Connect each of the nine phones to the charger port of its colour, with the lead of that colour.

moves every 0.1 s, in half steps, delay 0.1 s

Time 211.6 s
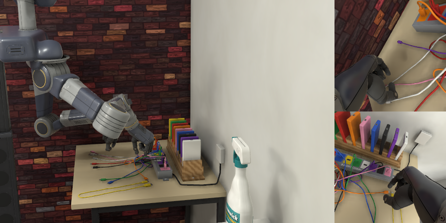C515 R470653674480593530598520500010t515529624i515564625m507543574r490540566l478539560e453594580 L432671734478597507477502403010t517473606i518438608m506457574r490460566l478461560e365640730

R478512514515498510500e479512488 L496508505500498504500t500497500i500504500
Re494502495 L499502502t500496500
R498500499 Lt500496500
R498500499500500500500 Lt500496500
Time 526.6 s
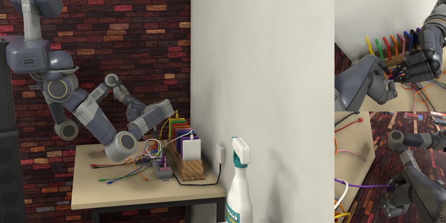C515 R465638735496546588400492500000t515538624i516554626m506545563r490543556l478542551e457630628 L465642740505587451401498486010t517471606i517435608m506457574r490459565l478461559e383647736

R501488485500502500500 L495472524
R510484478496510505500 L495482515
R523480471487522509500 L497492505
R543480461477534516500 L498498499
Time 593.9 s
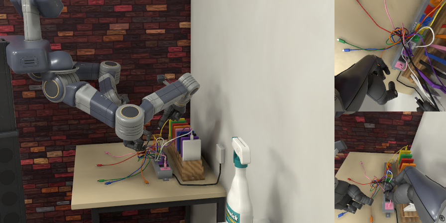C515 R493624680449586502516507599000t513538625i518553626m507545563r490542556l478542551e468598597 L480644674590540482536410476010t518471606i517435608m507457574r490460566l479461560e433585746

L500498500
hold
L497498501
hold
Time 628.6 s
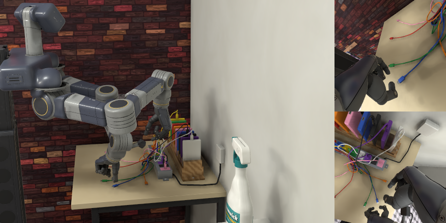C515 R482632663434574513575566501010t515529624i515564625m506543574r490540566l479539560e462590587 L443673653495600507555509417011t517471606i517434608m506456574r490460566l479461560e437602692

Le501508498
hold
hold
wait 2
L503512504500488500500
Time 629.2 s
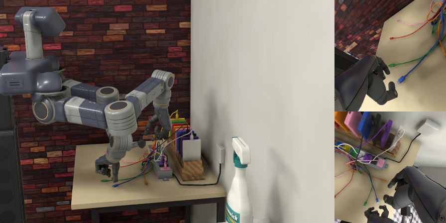C515 R482632663434574513575566501010t515529624i515564625m506543574r490540566l479539560e462592587 L443673653495600507555509417011t517471606i517434608m506456574r490460566l479461560e437603693

L506522505500478500500
L508526506500474500500
L507526508500476500500
L507522508500486500500
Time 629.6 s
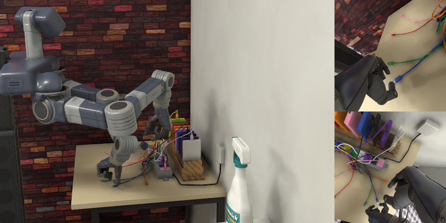C515 R482632663434574513575566501010t515529624i515564625m506543574r490540566l479539560e462592587 L445677653494600507565509425011t517471606i517434608m506456574r490460566l479461560e437606693

L504520506
L500516504
L499512502
L497506501
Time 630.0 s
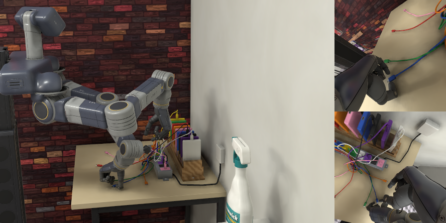C515 R482632663434574513575566501010t515529624i515564625m506543574r490540566l479539560e462592587 L446682654493600507570509429011t517471606i517434608m506456574r490460566l479461560e436609694

hold
hold
Lt500496501i500504500
hold
L495502502500500500500i500505500
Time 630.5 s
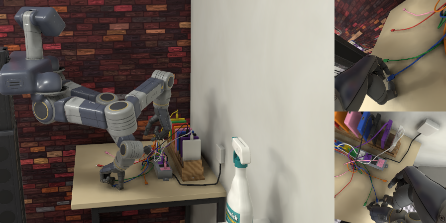C515 R482632663434574513575566501010t515529624i515564625m506543574r490540566l479539560e462592587 L446682654494600506570509429008t517469605i518436608m506456574r490460566l479461560e436610693

Li500505500
Lt500499501i500505500
L496502503t500499501i500505500
Lt500498501i500505500
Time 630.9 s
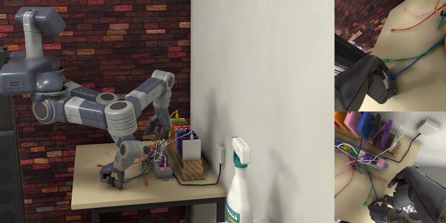C515 R482632663434574513575566501010t515529624i515564625m506543574r490540566l479539560e462592587 L446682654494600506570509429003t517466606i518441608m506457574r490460566l479461560e436610693

Lt500501500i500502499
Lt501498499i501503498m500500498r500500498l500500498
Lt501496498i501505497m500500497r500500497
Lm500500497l501500497
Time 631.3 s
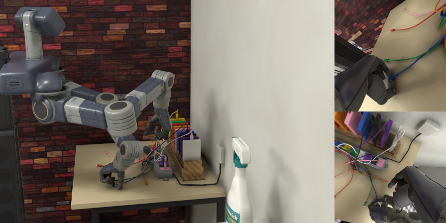C515 R482632663434574513575566501010t515529624i515564625m506543574r490540566l479539560e462592587 L446682654494600506570509429002t517466605i519443608m506456573r490460565l479461559e436610693

Lt501495498i501506497m500500497r500500497
Lm500500497r500500497l501499497
Lm500500497r500500497
Lm500500497r500500497l500500498
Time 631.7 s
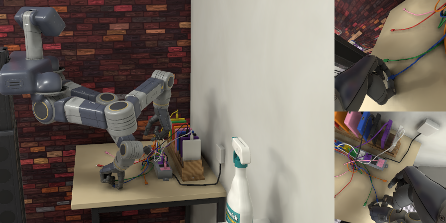C515 R482632663434574513575566501010t515529624i515564625m506543574r490540566l479539560e462592587 L446682654494600506570509429001t517466605i519442608m506456570r490460562l479461556e436610693

Lm500500497r500500497l500500498
hold
Lm500500497r500499498l500499498
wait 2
Rt501495500i500505500 L496498503t501494497i501508496m500499498r499499499l500499499
L496494503t501493497
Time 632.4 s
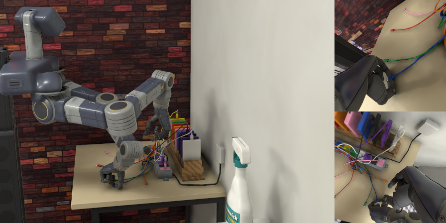C515 R482632663434574513575566501010t515529624i515564625m506543574r490540566l479539560e462592587 L446682654494600506570509429001t517465605i519442608m506456564r491459558l479459552e436610693

Rt500496500 L496486503r499499499l500499499
L497480501r500499499
L497474501
L495470502e508480506
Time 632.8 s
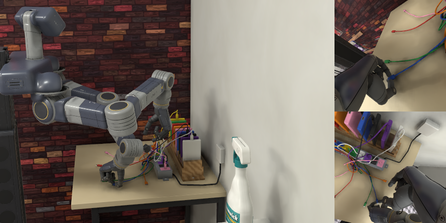C515 R482632663434574513575566501016t515525624i515569625m506544574r490540566l479539560e462592587 L446680654494600506570509429002t518466606i518443608m506455562r490458556l478458551e437609694

L481474502497504501500e511480514
L463480502492510503500e515486529
L447490508479526508500e521492552
L438498513467542513500e523498564
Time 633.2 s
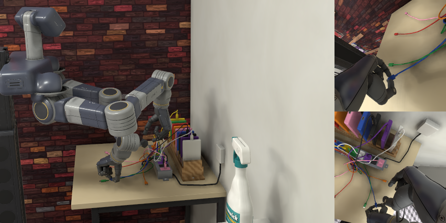C515 R482632663434574513575566501017t515525624i515569625m506544574r490540566l479539560e462592587 L442675654493600504567508426002t518466606i518443608m506455562r490458556l478458551e440605698

L443498517462548515500e521496563
L453496520464548511500
L469490523468542502500
L483482525472534493500e510500567
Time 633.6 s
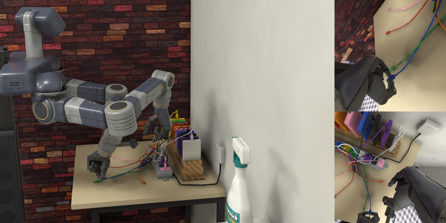C515 R482632663434574513575566501017t515525624i515569625m506544574r490540566l479539560e462592587 L430674657482597482539490408002t518466606i518443608m506455562r490458556l478458551e444604712

L504466533478526476500e509484564
L523452540483518461500
L543444540494514448500
R496500503 L554440539504510440500e503424521
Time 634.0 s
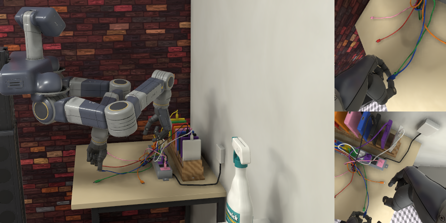C515 R482632663434574513575566501017t515525624i515569625m506544574r490540566l479539560e462592587 L432667663493595468515470406002t518466606i518443608m506455562r490458556l478458551e446599726

R486504507492502503500 L561440536511508436500e496400494
R473508516483506507500 L562444532515506436500e487388472
R456502528472508511500e523454549 L562446528519506438500e480400457
R446496534465510517500e524430565 L559452526520506441500e482436458
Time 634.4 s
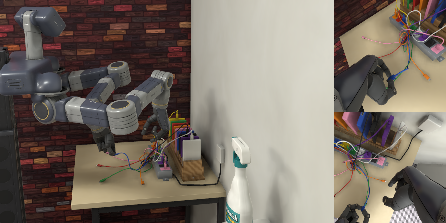C515 R479633665432573510573568495017t515525624i515569625m506544574r490540566l479539560e464591589 L447655671534590473495473404002t518466606i518443608m506455562r490458556l478458551e446579725

R449498527469508514500e516434559 L546462520516506452500e488466465
R460508514478504509500e508456539 L529476514512504466500
R478508505488502506500e504482520 L513488504507502481500
R491502500e501494507
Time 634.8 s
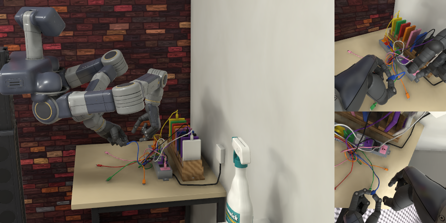C515 R469633669426567499565572476017t515525624i515569625m506544574r490540566l479539560e467578601 L458646675563575481484489402002t518466606i518443608m506455562r490458556l478458551e442570718

hold
hold
L496500503
hold
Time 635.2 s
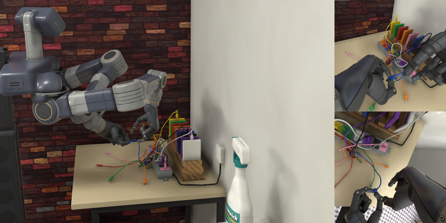C515 R468634669425566498564572475017t515525624i515569625m506544574r490540566l479539560e467577601 L459646675565574482483490402002t518466606i518443608m506455562r490458556l478458551e442570717

L498502504
L498502504
hold
hold
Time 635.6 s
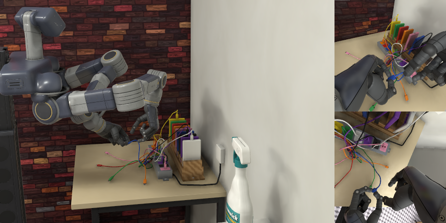C515 R468634669425566498564572475017t515525624i515569625m506544574r490540566l479539560e467577601 L459646675565574482483490402002t518466606i518443608m506455562r490458556l478458551e442570717

R491510505498500513500t500502500i500499500e505500513
R488522507497502525500t500506499i500495499m500500499r500500499l500500499e509508522
R488528507495502529500t500501500i500499500m500500501r499500500l501500500e512518526
R485528508496502527500i500499500r499500500l501500500e511516528
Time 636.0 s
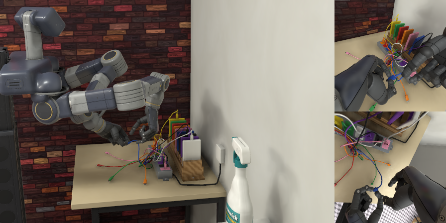C515 R467636670419559498557578474014t515527624i515568625m506544574r490540566l479539559e468578603 L459646675565574482483490402002t518466606i518443608m506455562r490458556l478458551e442570717

R480526519499502517500m500500501r500500501l500500501e509504528
R475522528t500499500e507500528
R482514524
R489508515
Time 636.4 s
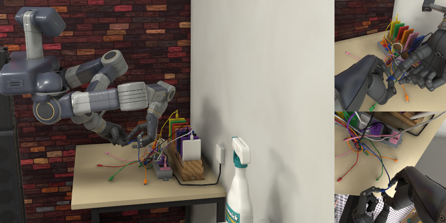C515 R463641673412548498546584472014t515526624i515567625m506543575r490540566l479539560e470579609 L459646675565574482483490402002t518466606i518443608m506455562r490458556l478458551e442570717

R496504509
hold
hold
hold
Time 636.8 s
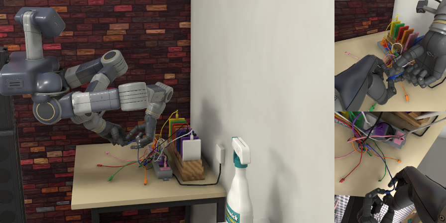C515 R462642676412548498546584472014t515526624i515567625m506543575r490540567l479539560e470580611 L459646676565574482483490402002t518466606i518443608m506455562r490458556l478458551e442570717

R495496497505500489500t500504500i500496500
R493494497511500481500t500505500
R492496498510500485500i500495500
R496498500t500504500i500495500
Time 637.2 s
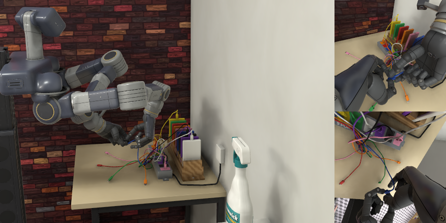C515 R462642675416554500552582475010t515529624i515565625m506543575r490540567l479539560e469578607 L459646676565574482483490402002t518466606i518443608m506455562r490458556l478458551e442570717

Rt500504500i500495500
Rt500504500i500495500
Rt500504500i501495500
Rt500504500i501494500
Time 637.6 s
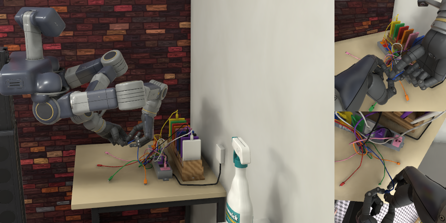C515 R462642675417556501554581476003t515534624i516559626m506543575r490540567l479539560e469578606 L459646676565574482483490402002t518466606i518443608m506455562r490458556l478458551e442570717

Rt500504500i501494500
Rt500504500i501494499
Rt500503499r500500499l500500499
Rt501509497i502490496m500500498r500500498l500500498
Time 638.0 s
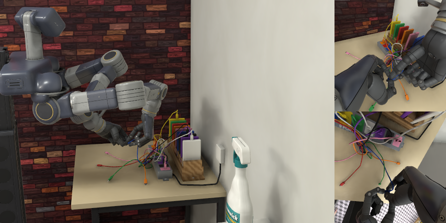C515 R462642675417556501554581476000t515536625i516555626m506543575r490540567l479539560e469578606 L459646676565574482483490402002t518466606i518443608m506455562r490458556l478458551e442570717

Rt501513496i502486495m500500497r500500497l501500497
Rt501513496m500500497r500500497
Rm500500497r500500497l501501497
Rm500500497r500500497
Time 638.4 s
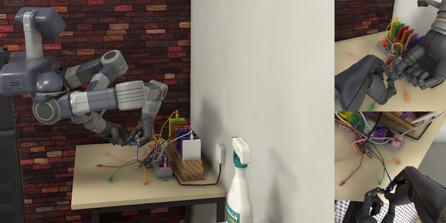C515 R462642675417556501554581476000t515537624i516554626m506544572r490540564l479539557e469578606 L459646676565574482483490402002t518466606i518443608m506455562r490458556l478458551e442570717

Rm500500497r500500497l501501498
Rm500500497r500500497l500500498
hold
Rm500500497r500501497l500500498
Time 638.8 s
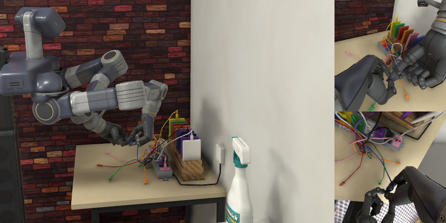C515 R462642675417556501554581476000t515537624i516554626m506544568r490540560l479540555e469578606 L459646676565574482483490402002t518466606i518443608m506455562r490458556l478458551e442570717

hold
Rm500500497l500501498 Lt500492496i501507497r500499500
hold
Rm500501498r499501499
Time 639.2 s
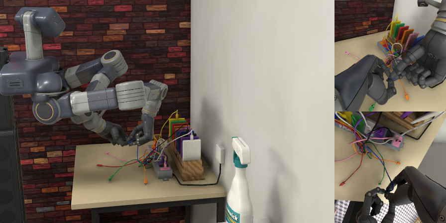C515 R462642675417556501554581476000t515537624i516554626m506544565r490541558l479540552e469578606 L459646676565574482483490402002t518466606i518443608m506455562r490458556l478458551e442570717

hold
hold
Rm500501499r500501499l500501499
hold
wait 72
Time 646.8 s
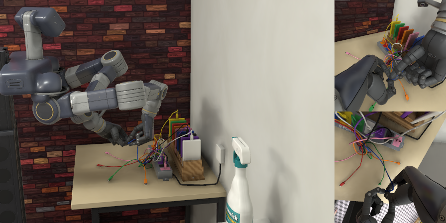C515 R462642675417556501554581476000t515537624i516554626m506546563r490542556l478542551e469578606 L459646676565574482483490402002t517465606i518443609m506455562r490457556l478458551e442570717

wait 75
Lt502492496
hold
hold
Lt501493496
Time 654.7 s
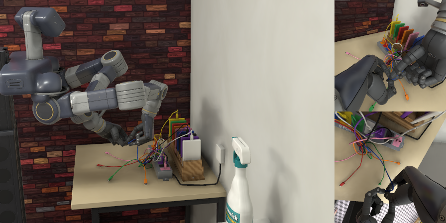C515 R462642675417556501554581476000t515537624i516554626m506546563r490542556l478542551e469578606 L459646676565574482483490402002t518466606i518443609m506455562r490457556l478458551e442570717

Lt500496498i500503498
Lt499500500i500499500
Lt500502500i500498500
Lt500504501i499497500
Lt500505500i499496500
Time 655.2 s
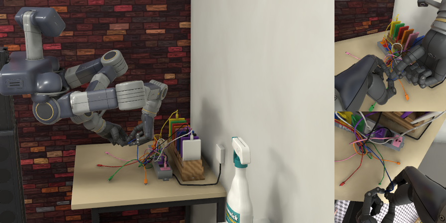C515 R462642675417556501554581476000t515537624i516554626m506546563r490542556l478542551e469578606 L459646676565574482483490402003t518466606i518442609m506455562r490457556l478458551e442570717

Lt500505500i499494499m500501503r500501502l500501502
Lt500502500m500501506r500503504l500502503
Lm500500507r500502506l501502506
L495498502m500500506r500501503l500501504
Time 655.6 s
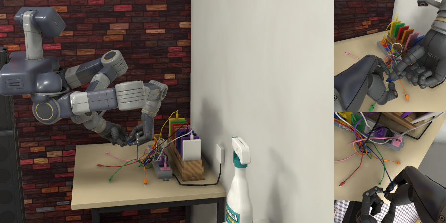C515 R462642675417556501554581476000t515537624i516554626m506546563r490542556l478542551e469578606 L459646676565574482483490402011t518472606i518436608m506456565r490458558l478459553e442570717

L492496503m500500506r500500502l500500503
L488492503r500500502l500500502
R499496502 L482488505i500501500
R504494500 L474482508m500500501r500500502
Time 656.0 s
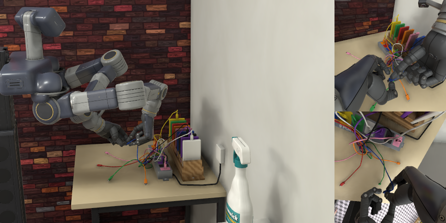C515 R462642675417556501554581476000t515537624i516554626m506546563r490542556l478542551e469578606 L458645676565574482483490402011t518471606i517435608m506457573r490460562l478460557e442569717

R510490498 L467478509m500500501r500500502l501500501
R512484494507504499500 L472482507494502499500r500500502
R512480488517508497500 L487490505483506499500r500500502
R512476479531510495500 L500500504469514496500l500501501
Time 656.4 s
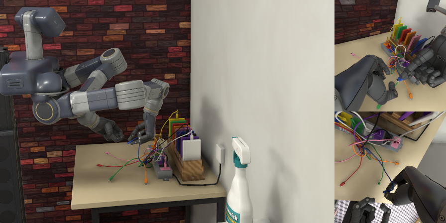C515 R464640675417556503554581477000t515537624i516554626m506546563r490542556l478542551e468578604 L452642677565573480483488402010t518471606i518435608m506457574r490460565l479460559e442567718

R515472469546510491500e454516396 L505508503454522494500e500490584
R516472468555504487500e443530388 L508512502446524492500
R514474471557496483500e439546400 L508516502446524492500
R513476477554486479500 L509518500448520488500
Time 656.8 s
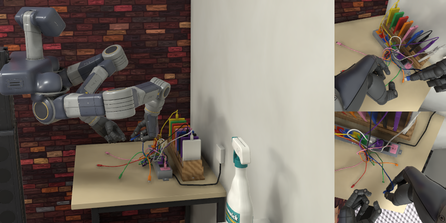C515 R468635669422557526559581500000t515537624i516554626m506546563r490542556l478542551e459581584 L454642676563560450469461414010t518471606i518435608m506457574r490460566l479461560e442566734

R514476480549480477500 L512518499451514487500
R514478485545476471500 L513520500453510487500
R512478488542474467500 L514520498454508485500
R511478492538472463500e468554478 L517520497453502482500
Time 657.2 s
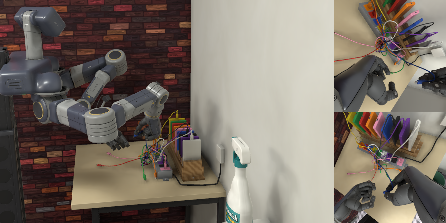C515 R471630665428558537569562537000t515537624i516554626m506546563r490542556l478542551e448594570 L457646675560531426455436437010t518471606i518435608m506457574r490460566l479461560e441575751

R510480494535470459500e475550488 L520520496454494480500
R509482495532470456500e477554493 L520520494456486481500
R510482498531470455500e482556500 L521518492458478482500
R511482501531472455500e483554503 L524514492461466488500
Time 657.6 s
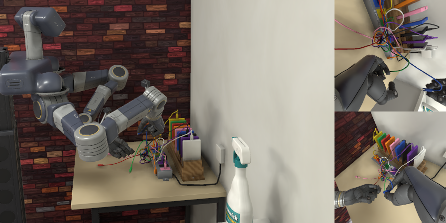C515 R475626664439568539571527565000t515537624i516554626m506546563r490542556l478542551e441606566 L461649674565496424448425460010t518471606i518435608m506457574r490460566l479461560e440595758

R509484504530472452500e485554508 L528512493466456497500
R505488503522480464500 L520508496478464500500
R501494503510492485500
R497498501502498496500
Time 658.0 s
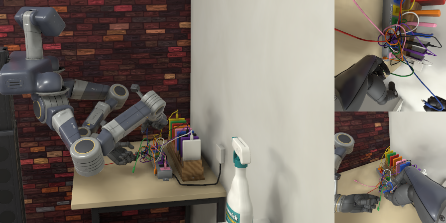C515 R478624664454577544560491579000t515537624i516554626m506546563r490542556l478542551e438617567 L468651673582477447454418465010t518471606i518435608m506457574r490460566l479461560e439614752

L498498504500500500500
hold
hold
L498498499
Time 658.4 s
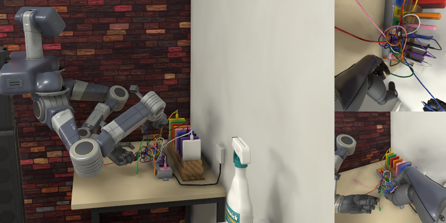C515 R478623664455578544559489580000t515537624i516554626m506546563r490542556l478542551e438618567 L468651673582476448455418465010t518471606i518435608m506457574r490460566l479461560e439615751

L499496497
hold
hold
hold
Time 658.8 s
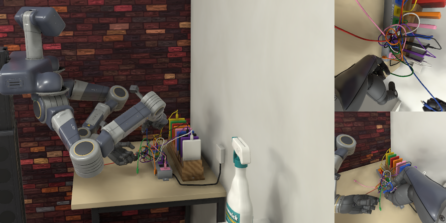C515 R478624664455578544559489580000t515537624i516554626m506546563r490542556l478542551e438618567 L468651673582477448455418465010t518471606i518435608m506457574r490460566l479461560e439615751

hold
hold
hold
hold
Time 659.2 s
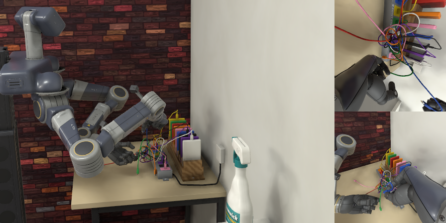C515 R478624664455578544559489580000t515537624i516554626m506546563r490542556l478542551e438618567 L468651673582477448455418465010t518471606i518435608m506457574r490460566l479461560e439615751

hold
hold
hold
hold
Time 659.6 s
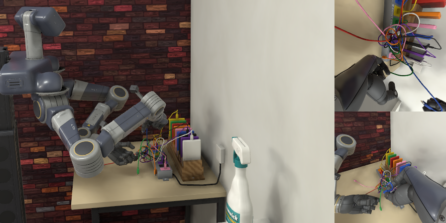C515 R478624664455578544559489580000t515537624i516554626m506546563r490542556l478542551e438618567 L468651673582477448455418465010t518471606i518435608m506457574r490460566l479461560e439615751

hold
hold
L493502505508500502500t499504500i499496500
L489504508519502502500i499495500
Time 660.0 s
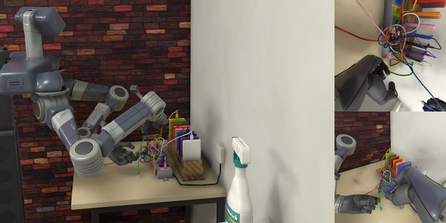C515 R478624664455578544559489580000t515537624i516554626m506546563r490542556l478542551e438618567 L468651673582477448455418465010t518471606i518435608m506457574r490460566l479461560e439615751

L487504509523504502500
L485504508523506502500t500502500i500498500
L485506508524506505500
L487506509525504503500
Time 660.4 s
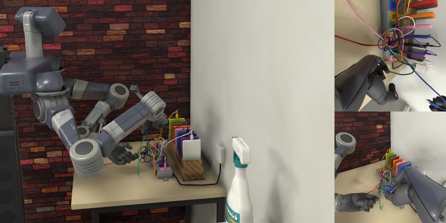C515 R478624664455578544559489580000t515537624i516554626m506546563r490542556l478542551e438618567 L466652674581487443455423454017t517475606i517431608m506457574r490460566l479461560e441612750

L487506509527504504500
L489508508527506504500
L490508506527506504500
L490508506529506505500
